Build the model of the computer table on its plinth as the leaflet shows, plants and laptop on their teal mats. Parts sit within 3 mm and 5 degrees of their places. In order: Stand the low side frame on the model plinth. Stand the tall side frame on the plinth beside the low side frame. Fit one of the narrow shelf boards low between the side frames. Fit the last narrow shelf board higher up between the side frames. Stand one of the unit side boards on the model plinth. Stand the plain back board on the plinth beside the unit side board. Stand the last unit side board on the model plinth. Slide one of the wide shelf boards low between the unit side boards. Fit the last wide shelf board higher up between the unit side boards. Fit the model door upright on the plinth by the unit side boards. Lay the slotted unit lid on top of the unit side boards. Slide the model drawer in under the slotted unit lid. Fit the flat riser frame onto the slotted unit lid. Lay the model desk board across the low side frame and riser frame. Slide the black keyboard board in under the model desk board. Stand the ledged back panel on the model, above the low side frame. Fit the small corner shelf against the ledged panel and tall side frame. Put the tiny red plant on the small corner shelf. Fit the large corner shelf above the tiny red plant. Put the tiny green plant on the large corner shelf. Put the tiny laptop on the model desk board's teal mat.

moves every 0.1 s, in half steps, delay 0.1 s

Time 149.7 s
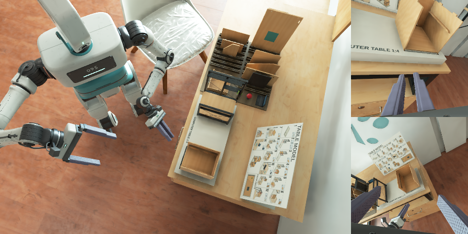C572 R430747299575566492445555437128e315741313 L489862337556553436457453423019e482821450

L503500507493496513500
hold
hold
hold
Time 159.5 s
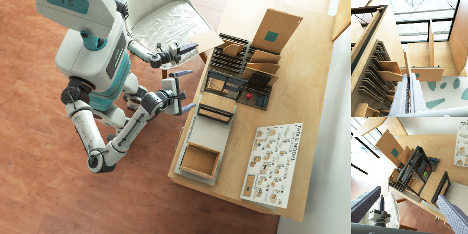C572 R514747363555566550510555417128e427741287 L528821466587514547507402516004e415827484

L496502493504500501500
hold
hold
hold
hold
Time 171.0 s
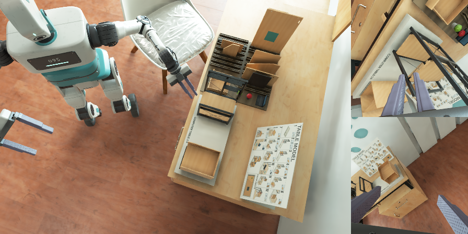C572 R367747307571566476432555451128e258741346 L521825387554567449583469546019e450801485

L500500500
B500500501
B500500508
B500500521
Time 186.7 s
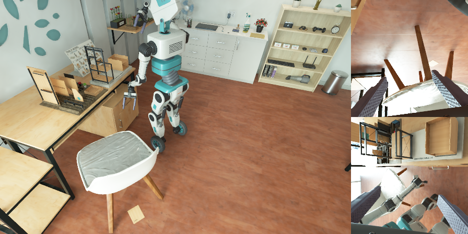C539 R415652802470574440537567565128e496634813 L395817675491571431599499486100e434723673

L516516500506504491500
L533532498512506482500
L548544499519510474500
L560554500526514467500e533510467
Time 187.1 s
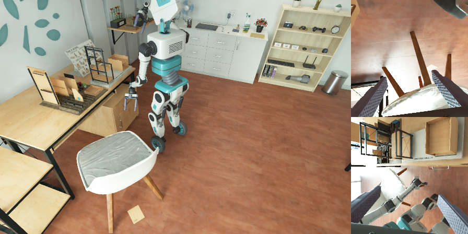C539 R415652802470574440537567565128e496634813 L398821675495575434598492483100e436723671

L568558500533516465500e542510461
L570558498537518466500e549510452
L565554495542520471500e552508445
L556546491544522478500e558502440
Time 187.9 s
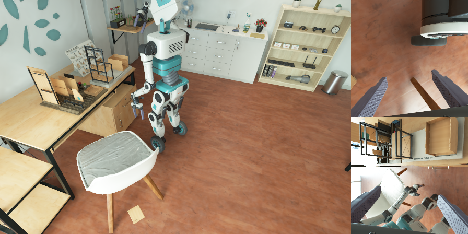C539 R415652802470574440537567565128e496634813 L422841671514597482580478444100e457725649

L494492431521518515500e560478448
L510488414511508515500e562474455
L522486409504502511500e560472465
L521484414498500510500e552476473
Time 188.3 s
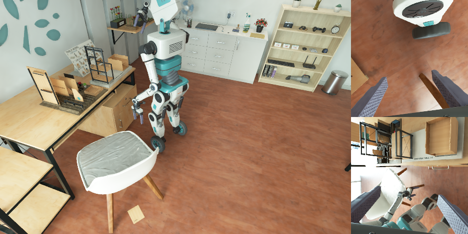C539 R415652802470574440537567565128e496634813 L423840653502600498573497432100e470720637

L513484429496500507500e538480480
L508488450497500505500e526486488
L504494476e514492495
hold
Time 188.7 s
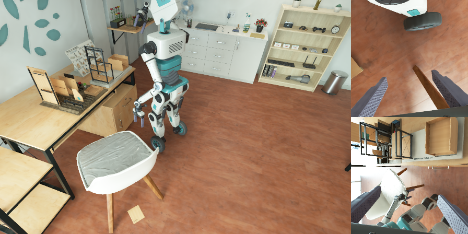C539 R415652802470574440537567565128e496634813 L426837640497600497573500432100e479716632

hold
L502502500
hold
L500500500
B496500499
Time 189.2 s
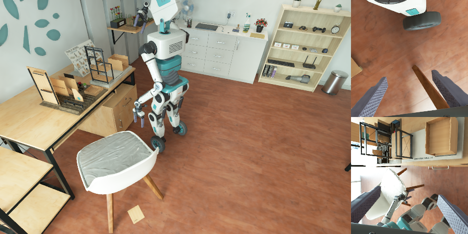C539 R415652802470574440537567565128e496634813 L426837639497600496573500432100e480715632

B491500497
B486500495
B481500494
B475500492
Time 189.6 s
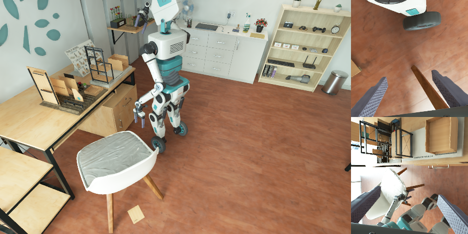C539 R418652800470574440537567564128e500634811 L428837637497600496573500431100e482715630

B471500490
B466501489
B462501488
B458500487
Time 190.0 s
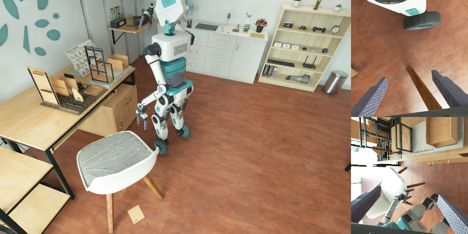C539 R430652794468574441539567563128e512634802 L435837631497600496571500429100e489715622

B454500485
R500500500 B450501483
B446501482
B442501482
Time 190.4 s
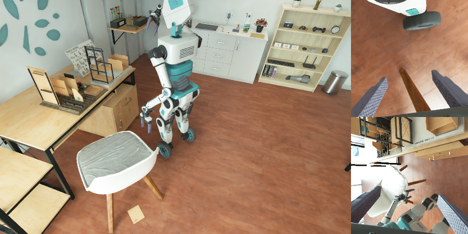C539 R450652783465574443542567561128e532634787 L447837619496600496567500426100e500715608

B440501481
R502498500 B437501479
B435501478
B433502478
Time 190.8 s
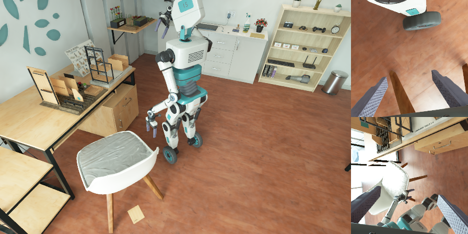C539 R471652769462574445545567559128e557634766 L460837606496600497563500423100e514715589

B431502478
B429501477
B429501477
B428502477
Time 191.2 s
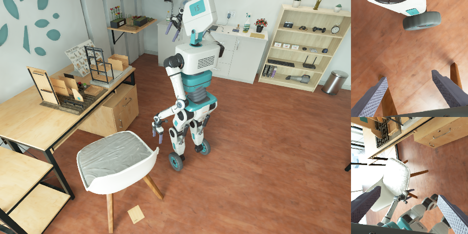C539 R501652746458574448550567555128e584634740 L478837585496600497557500418100e529715567

B428502477
B428501476
B428501476
B429502477
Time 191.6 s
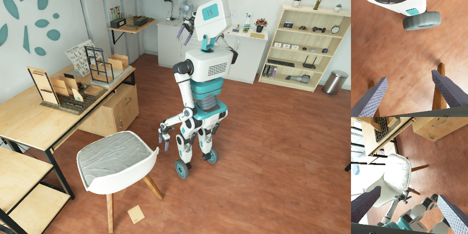C539 R528652723454574451554567552128e610634711 L493837564496600497551500414100e542715542

B430502478
B432501478
B434501478
B436501479
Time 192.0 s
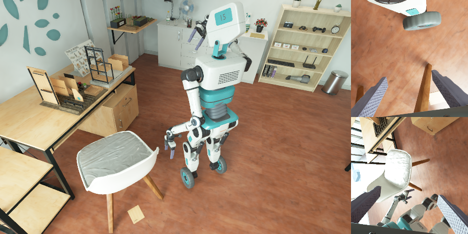C539 R549652702451574454557567548128e633634681 L504837545496600498545500411100e554715517

B438501480
B441501481
R500502500 B445501482
B448501483
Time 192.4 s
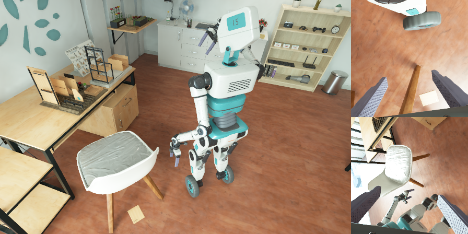C539 R573652676448574458560567544128e652634653 L516837523495600498539500408100e562715494

B452501484
B456501486
B460501487
B464500488
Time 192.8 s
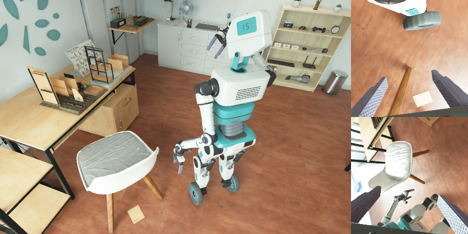C539 R587652657446574460562567541128e665634630 L523837507495600498534500406100e568715476

B469500490
B473500491
R498500501 B478500493
B483500495
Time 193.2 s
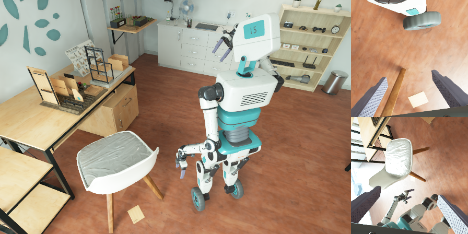C539 R596652644445574462563567539128e674634615 L527837496495600498531500405100e571715464

B489500496
B494500498
B497500498
B497500494
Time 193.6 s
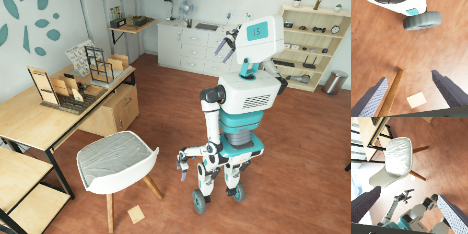C539 R600652639444574463564567538128e677634609 L529837492495600498530500405100e572715459

B494500487
B490500479
R502500499 B486501471
B483501464
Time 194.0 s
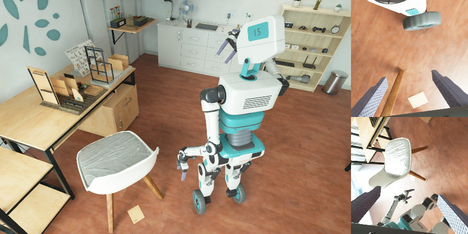C539 R606652637443574465565567535128e681634604 L529837493495600498526500403100e571715459

B480501457
R502498500 B477501450
L500500502 B474501444
B472501439
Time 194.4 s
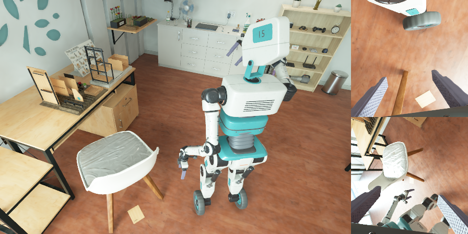C539 R622652631440574471569567528128e696634587 L531837496495600499515500401100e568715457

R500500498 B470502435
B468502430
R500500498 B466502426
B464502424
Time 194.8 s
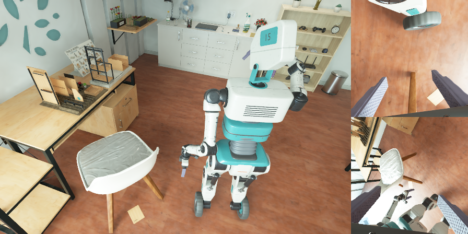C539 R654652613435574486573567512128e714634556 L534837502495600500493500400100e563716456

B463503422
B463503420
L502500500 B463503419
B463503419
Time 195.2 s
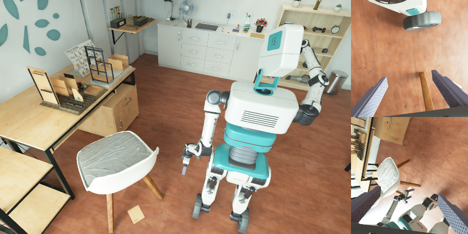C539 R683652585433574502574567494128e728634516 L540837507495600501469500405100e556716455

B463503420
B464503422
B465502425
B467502428
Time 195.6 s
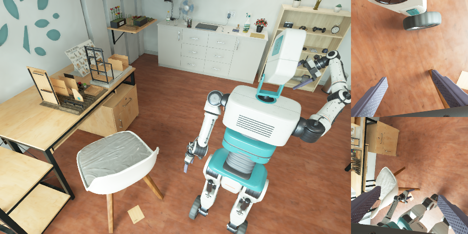C539 R704652551436574519570567476128e731634472 L547837510496600502446500416100e549716456

B468502431
B470502435
B473502441
R500500502 L498500500 B475501447
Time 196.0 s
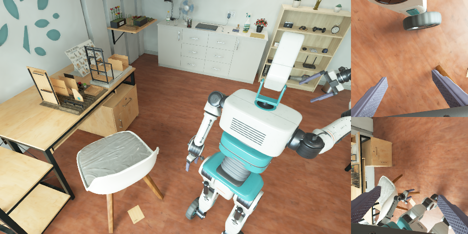C539 R716652517441574532563567461128e724634435 L553837512496600503429500429100e544716458

B478501452
B481501459
B484500466
B488500473
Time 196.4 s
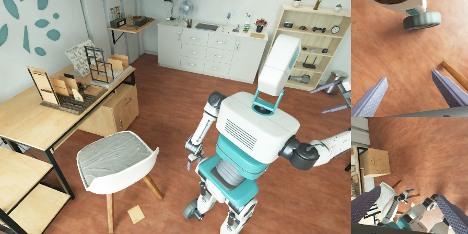C539 R719652493447574541557567452128e715634411 L557837512497600504420500441100e540715461

B491500481
R499502504 B495500489
L498500500
hold
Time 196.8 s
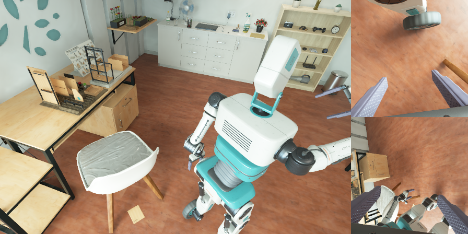C539 R719652483449574544554567449128e710634401 L559837512497600504416500446100e539715462

hold
hold
hold
R500504500 L500504500
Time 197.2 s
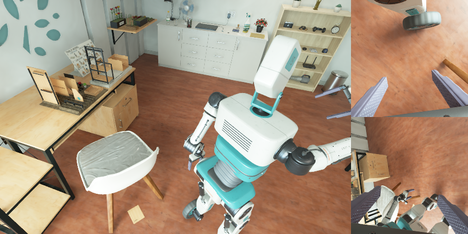C539 R719652483449574544554567448128e710634401 L559837512497600504416500446100e539715462

R500512500e500512500 L500512500e500512500
R500522500e500524500 L500522500e499524498
R500532500e500534502 L500532500e499534498
R500540500e500540500 L500542500e500540500
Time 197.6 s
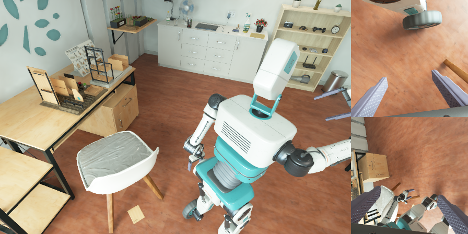C539 R719656483449574544554567448128e710637401 L559840512497600504416500446100e539718462

R500550500e501548496 L500550500e503544505
R500552500e503548497 L500550500e505544505
R502546500e500544498 L500544500e503542503
R500540500e500540500 L500540500e500540500
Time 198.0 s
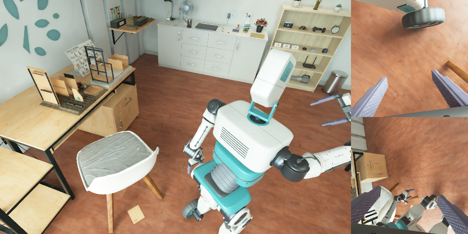C539 R719666483449574544554567448128e711647400 L559850512497600504416500446100e539728463

R500538500e500540500 L500540500e500540500
R500538500e500538500 L500538500e499538498
R500540500e500538500 L502538500e500540500
R500540500e500540500 L500540500e500540500
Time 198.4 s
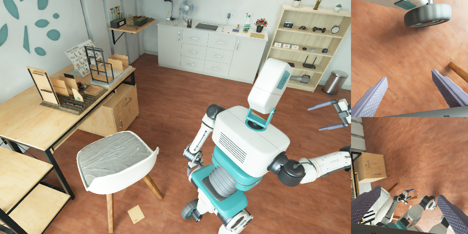C539 R719675483449574544554567448128e711656400 L559859512497600504416500446100e539737463

R500536500e500538500 L500538500e499540498
R500540500e500540500 L500540500e500540500
R500538500e500538502 L500538498e500538500
R500538500e500538500 L500536500e500538500
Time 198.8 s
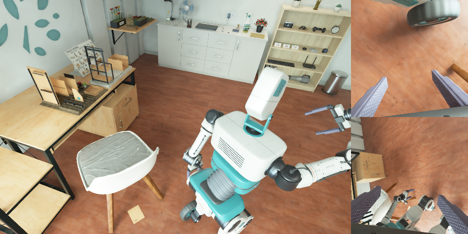C539 R719684483449574544554567448128e711665400 L559868512497600504416500446100e539746463

R500538500e500538500 L500538500e500538500
R500538500e500538500 L500538500e500540500
R500538500e500538500 L500538500e500540500
R500538500e500538500 L500538500e500540500
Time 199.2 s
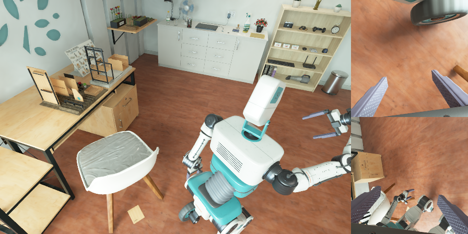C539 R719693483449574544554567448128e711673400 L559878512497600504416500446100e539754463

R500534500e500536502 L500534500e499538498
R500524500e497530505 L500526500e494534492
R500514500 L500514500e495520495
hold
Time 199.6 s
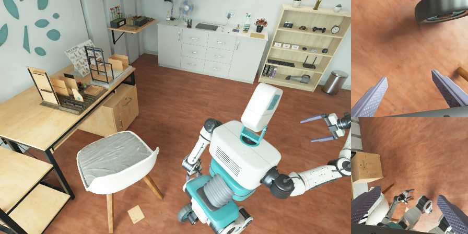C539 R719700483449574544554567448128e710681401 L559884512497600504416500446100e539763462

hold
hold
hold
hold
R500500500 L503520523499500498528
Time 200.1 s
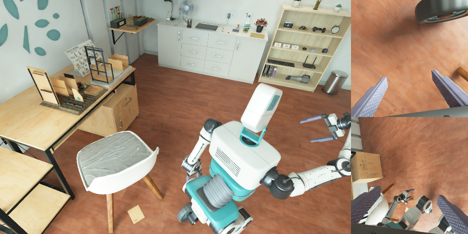C539 R719700483449574544554567448128e710682401 L559884512497600504416500446100e539763462

L505540547495500497500
L505546555495500497500
L504542550495500497500
L503524532
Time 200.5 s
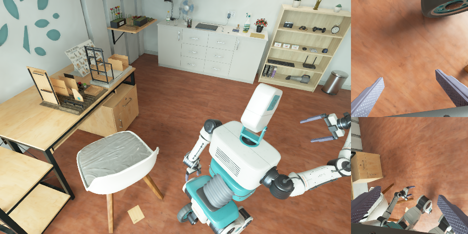C539 R719700483449574544554567448128e710682401 L560893522499600501416500446127e542767473

L502508511
hold
hold
L500500500
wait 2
R500504500 L500502500
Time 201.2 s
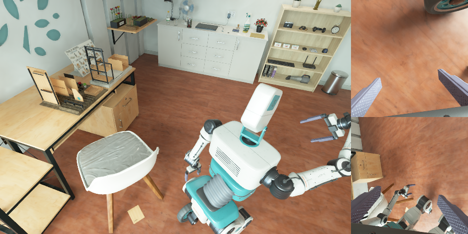C539 R719700483449574544554567448128e710682401 L560895524500600500416500446128e544769479

R500512500e500512498 L500510500e500510500
R500522500e500524500 L500522500e498524500
R500534500e500534500 L500534500e498534500
R500542500e500542498 L500542500e501540502
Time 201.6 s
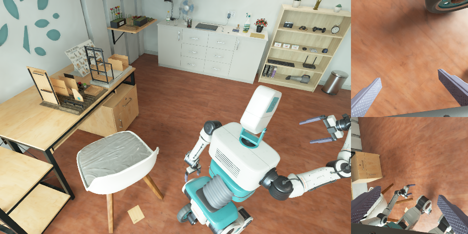C539 R719704483449574544554567448128e710684401 L560898524500600500416500446128e544772480

R500550500e503548497 L500552500e506544508
R500550500e501546496 L500550500e507544506
R502544500e500542498 L500542500e502542500
R500538500e500540500 L500538500e499540498
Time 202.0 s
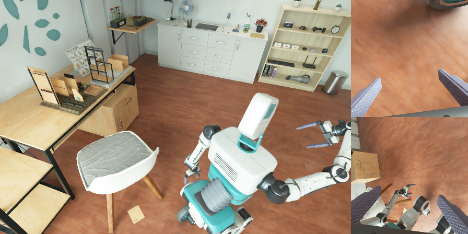C539 R719714483449574544554567448128e711694400 L560908524500600500416500446128e545781481

R500538500e500540500 L500540500e498540500
R500540500e500540500 L500542500e500540500
R500542500e500542500 L500540500e500540500
R500542500e500542500 L500540500e500540500
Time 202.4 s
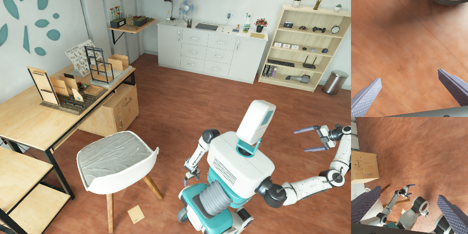C539 R719724483449574544554567448128e711704400 L560918524500600500416500446128e545790481

R500540500e500540500 L500540500e500540500
R500538500e500538500 L500538500e499540498
R500538500e500540500 L500540500e500540500
R500540500e500540500 L500540500e500540500
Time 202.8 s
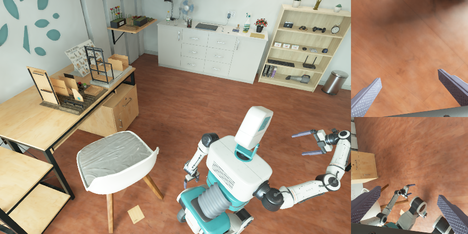C539 R719733483449574544554567448128e711713400 L560927524500600500416500446128e545799481

R500540500e500540500 L500540500e500540500
R500538500e500538500 L500538500e499540498
R500534500e500536502 L500534500e495538495
R500526500e497532505 L500526500e490536489
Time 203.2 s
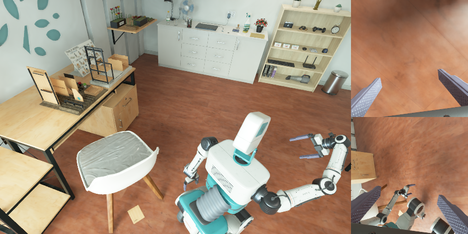C539 R719741483449574544554567448128e711722400 L560935524500600500416500446128e545808481

R500516500 L498516500e494522492
L500506500
hold
hold
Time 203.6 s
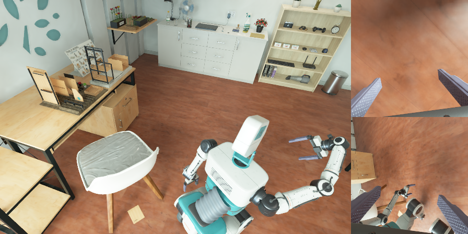C539 R719744483449574544554567449128e710726401 L560939524500600500416500446128e544813479

hold
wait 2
B494500500
B486500501
B477500502
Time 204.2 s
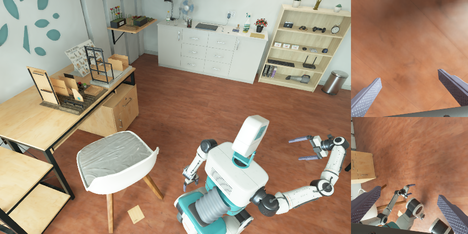C539 R719745483449574544554567448128e710726401 L559939524500600500416500446128e543813479

B470500502
B463500502
B456500502
B450500502
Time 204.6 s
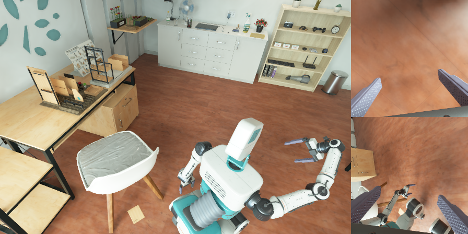C539 R708744477449574543554567449128e699726394 L548939517500600500416500445128e532813472

B445500503
B441500504
B437500504
B434500503
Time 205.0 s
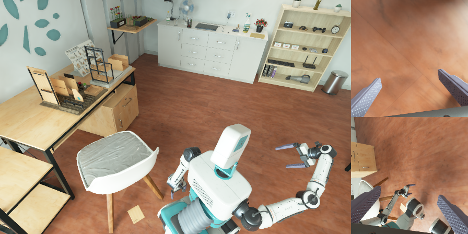C539 R690744466449574543554567449128e679726382 L530939505500600500417500445128e512813458

B432499503
B432499504
B432500504
B433500504
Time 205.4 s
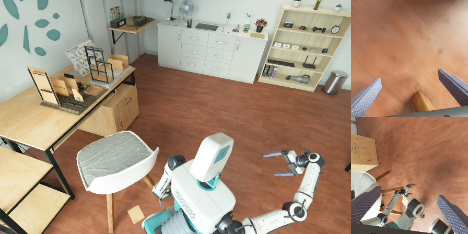C539 R661744449448574542555567450128e654726366 L501939486500600500417500444128e486813440

B434500504
B437500503
B441500503
B446500503
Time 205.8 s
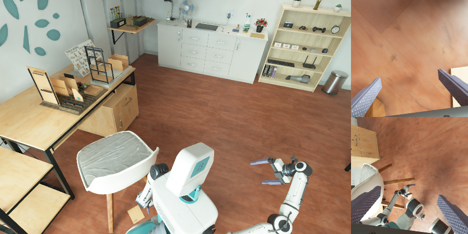C539 R636744433448574542556567451128e630726351 L475939468500600500418500443128e461813423

B451500503
B457500502
B464500502
B472500502
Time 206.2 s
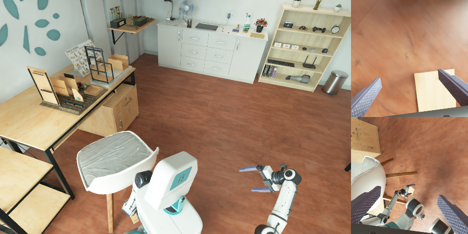C539 R617744422447574541556567451128e612726339 L456939455500600500418500442128e442813410

B479500501
B486500501
hold
hold
